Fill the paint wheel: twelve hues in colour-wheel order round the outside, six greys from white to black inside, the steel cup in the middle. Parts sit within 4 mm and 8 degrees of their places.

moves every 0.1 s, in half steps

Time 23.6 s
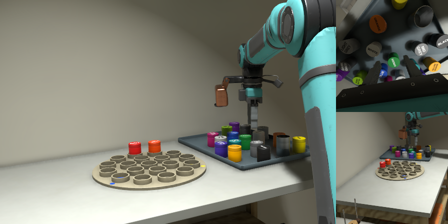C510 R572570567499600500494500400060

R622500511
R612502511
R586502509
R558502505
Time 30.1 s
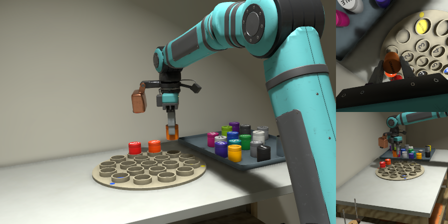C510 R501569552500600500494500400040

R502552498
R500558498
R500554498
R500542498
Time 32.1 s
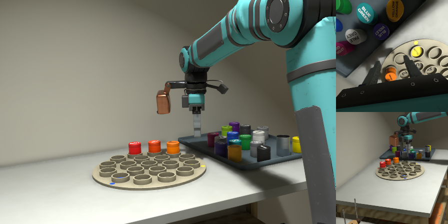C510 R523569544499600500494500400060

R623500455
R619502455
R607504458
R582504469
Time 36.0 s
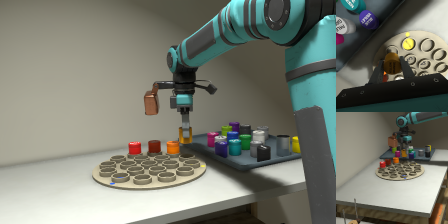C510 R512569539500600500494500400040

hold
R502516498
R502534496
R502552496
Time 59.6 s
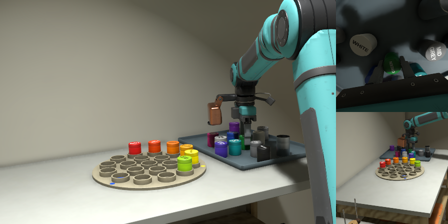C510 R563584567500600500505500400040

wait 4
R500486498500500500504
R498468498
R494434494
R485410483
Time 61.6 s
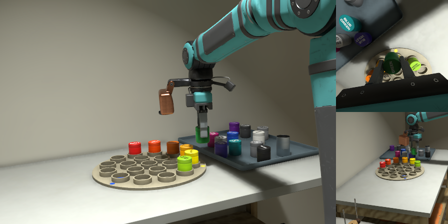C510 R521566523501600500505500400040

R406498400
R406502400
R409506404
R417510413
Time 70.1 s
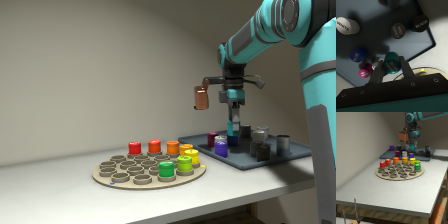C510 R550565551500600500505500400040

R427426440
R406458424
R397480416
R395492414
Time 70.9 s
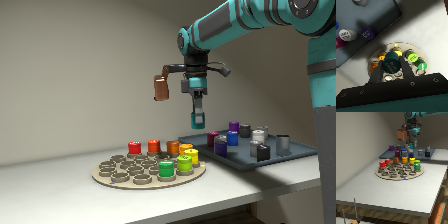C510 R518556525500600500504500400040

R395500414
R395498414
R397500414
R399514416
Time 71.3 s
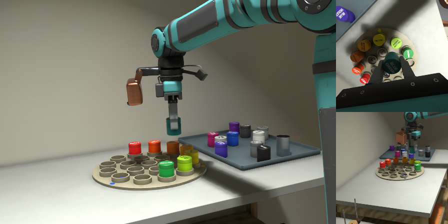C510 R500556511501600501505501400040

R403530418
R412550427
R424558437
R447554455
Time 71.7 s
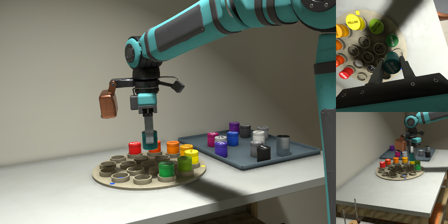C510 R484563498501600500505500400040

R466540470
R483522485
hold
hold
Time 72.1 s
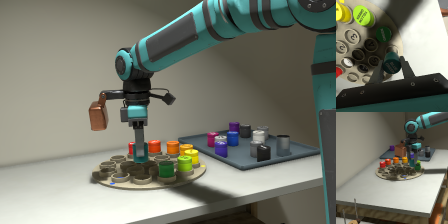C510 R479569494500600500505500400040

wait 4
R504498498
R506498500
hold
hold
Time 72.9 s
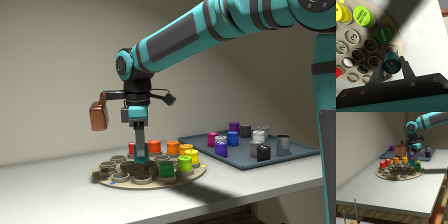C510 R480569494500600500505500400040

hold
R502514498
R502534498
R502552498
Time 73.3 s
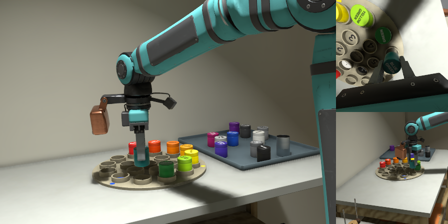C510 R480573494500600500505500400040

R500558500
R502552498
R502542500
R502528498
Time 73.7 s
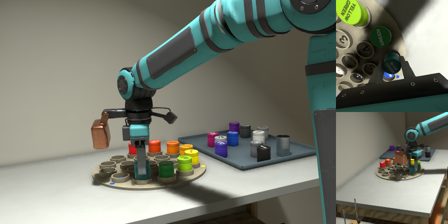C510 R480582494500600500505500400040

R502516500
R502506500
hold
hold
R502498498500500500512
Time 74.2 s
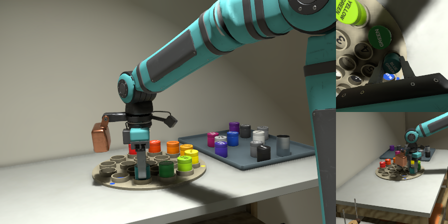C510 R480583494500600500505500400040

R502496498
R500484498
R500468500
R504438502
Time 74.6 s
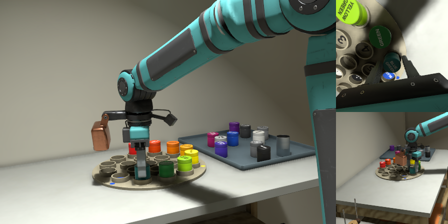C510 R480581494500600500505500400052

R510414509
R530406530
R551416555500500500508
R571444580
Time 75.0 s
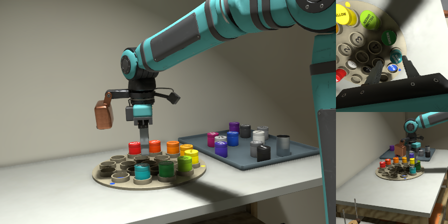C510 R484567499500600500505500400053

R583470593
R588488597
R590496600
R588496599
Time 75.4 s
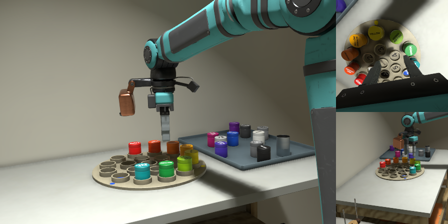C510 R498563515500600499505499400060

R590498600
R588498599
R590498600
R588498599
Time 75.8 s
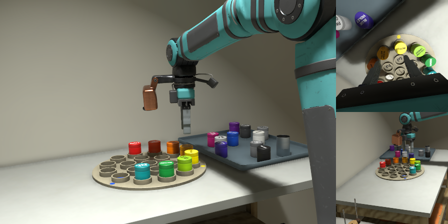C510 R513563533499600499505499400060

R588498599
R588498599
R588500599
R588498599
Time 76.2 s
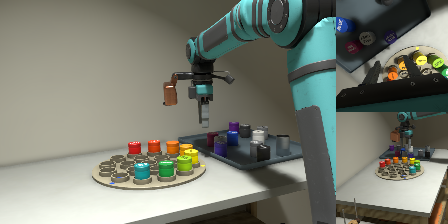C510 R528563550499600499504500400060

R588500599
R588504599
R586512597
R581524591
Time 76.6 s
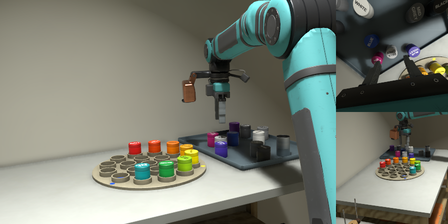C510 R544564568499600499505500400060

R571532580
R553532559
R536524538
R517512519
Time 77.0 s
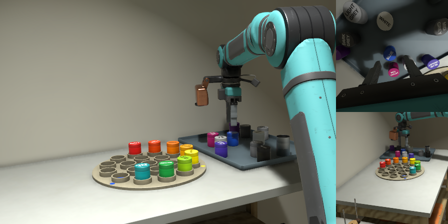C510 R554570580500600499504499400060

hold
hold
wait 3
R498496496
R496496496
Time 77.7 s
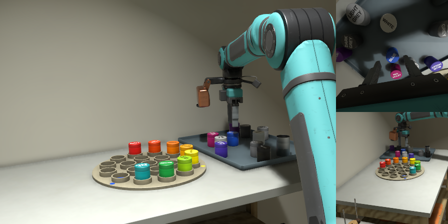C510 R555571581500600500505500400060

hold
hold
hold
R498516498
R498534498
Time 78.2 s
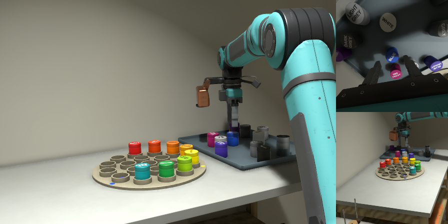C510 R555571581500600500505500400060

R498554498
R498558496
R500550496
R500536496
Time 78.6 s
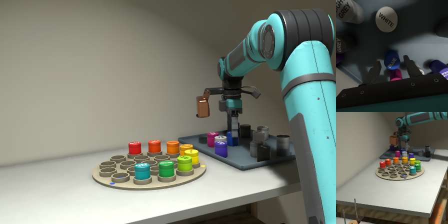C510 R554581581500600500505500400060

R500520498
R498508498500500500476
R498502498
R498500498
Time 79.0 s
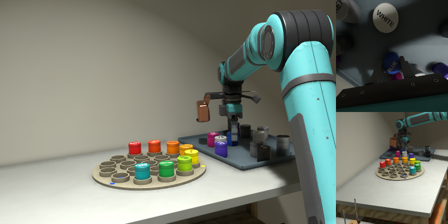C510 R554584581500600500505500400040

hold
hold
R500486498500500500493
R498468498
R494436494
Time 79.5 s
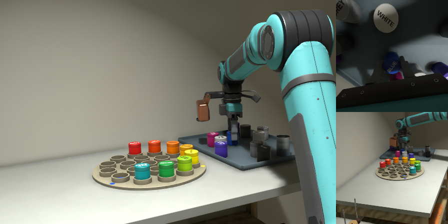C510 R554583581500600500505500400040

R485410485502500500504
R460406462
R434420438
R411450419
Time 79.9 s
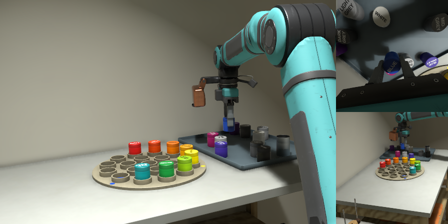C510 R549569576500600500505500400040

R401474410
R397490408
R397496406
R397496406
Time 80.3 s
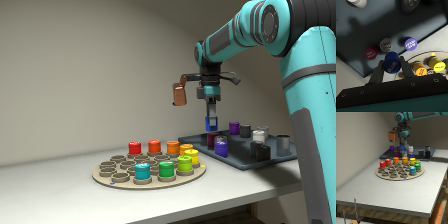C510 R532566561500600501504501400040

R397498406
R397496406
R397496406
R397496406
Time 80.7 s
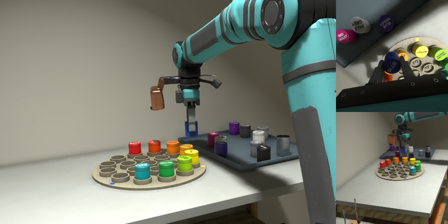C510 R514566545500600501505501400040

R397496406
R397498406
R397498406
R397498406
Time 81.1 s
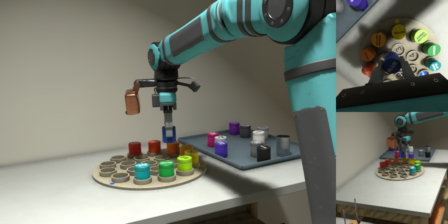C510 R496566529500600501504501400040

R399498408
R399498408
R399502408
R403506410
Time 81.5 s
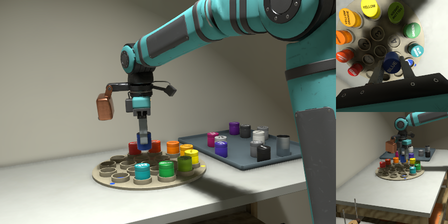C510 R478566513500600501504501400040

R413510419
R434510436
R454510457
R475504477
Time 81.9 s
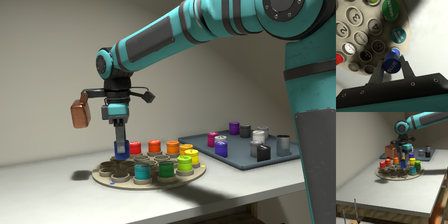C510 R465568501500600501505501400040

hold
hold
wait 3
R504496500
R506496502
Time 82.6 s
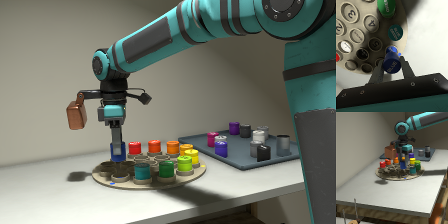C510 R464569500500600500505500400040

hold
R504498500
hold
hold
hold
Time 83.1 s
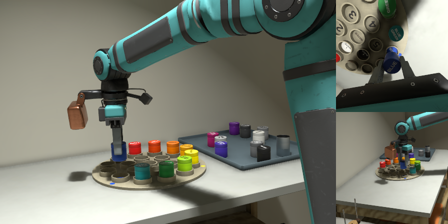C510 R464569500500600500505500400040

R502514498
R502534498
R502552498
R502558498
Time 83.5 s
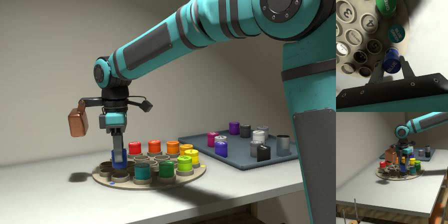C510 R464575500500600500505500400040

R502552498
R502542498
R502528500
R502516500
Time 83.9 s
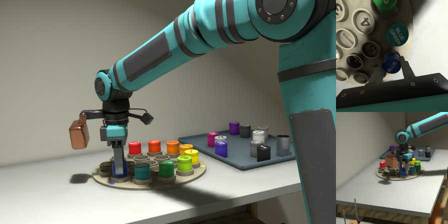C510 R464582500500600500505500400040

R502508500
hold
hold
R502498498500500500512
R502496498
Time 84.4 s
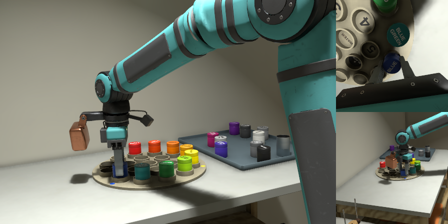C510 R464583500500600500505500400043

R502486498
R502470498
R504440500
R510416505
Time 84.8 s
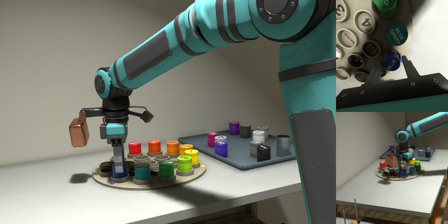C510 R464579500500600500505500400052

R535406520
R564416536500500500508
R589442553
R603468562
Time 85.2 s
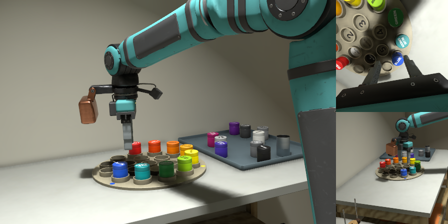C510 R473565505500600500505500400060

R610486567
R612494569
R614496569
R614498569
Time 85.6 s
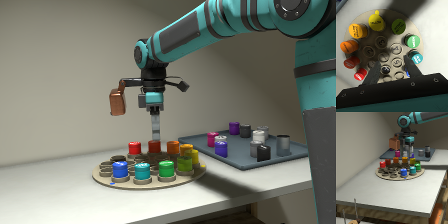C510 R492563517499600500505500400060

R614498567
R612498567
R612498567
R612500569
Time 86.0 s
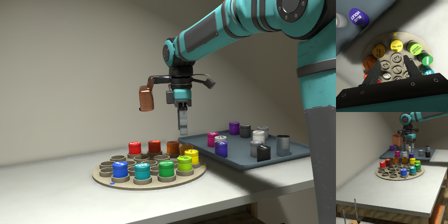C510 R511563529499600500505500400060

R612506569
R610514567
R601524560
R589532553
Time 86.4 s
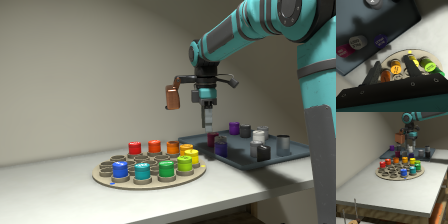C510 R530566541499600500505500400060

R568530540
R546524527
R523514511
R508504502
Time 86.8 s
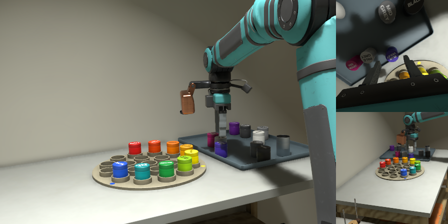C510 R540571547500600500505500400060

hold
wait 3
R498498498
R496498496
hold
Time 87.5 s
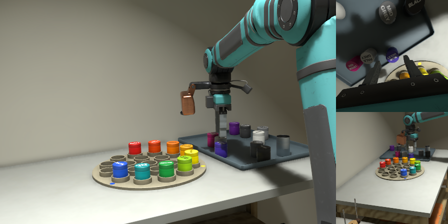C510 R539571547500600500505500400060

hold
hold
hold
R500516498
R500534498
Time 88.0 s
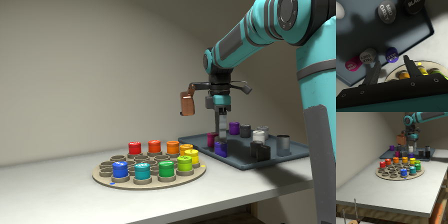C510 R539572547500600500505500400060

R500554498
R498558498
R498550498
R498536498
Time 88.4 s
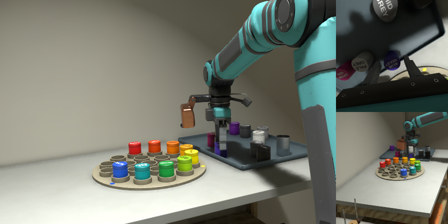C510 R539582547500600500505500400060

R500520498
R500510498500500500476
R500504498
hold
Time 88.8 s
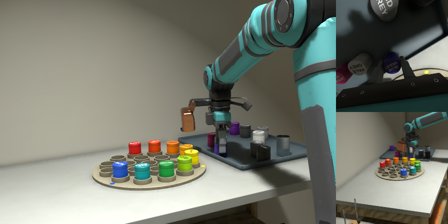C510 R539584547500600500505500400040

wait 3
R500488498500500500504
R498470498
R494438496
R486414491
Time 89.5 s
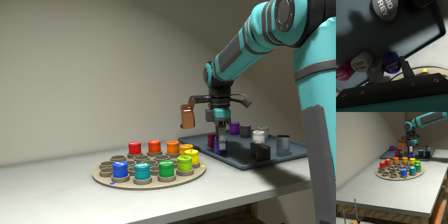C510 R539580547500600500505500400040

R457410479
R426422470
R398448458
R385472453
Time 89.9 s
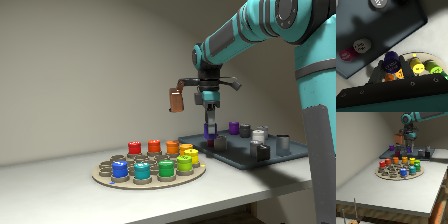C510 R529567543500600500505500400040

R379490449
R377496449
R377496449
R377496449
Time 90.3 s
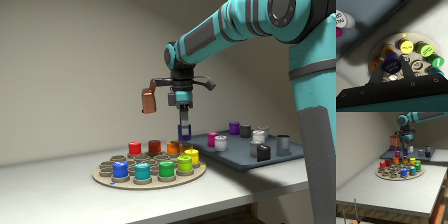C510 R508566534501600500505500400040

R377498449
R379498449
R379498449
R379498449
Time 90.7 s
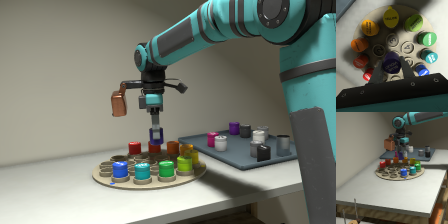C510 R486566525501600500505500400040

R377500451
R379502451
R387506453
R398510456
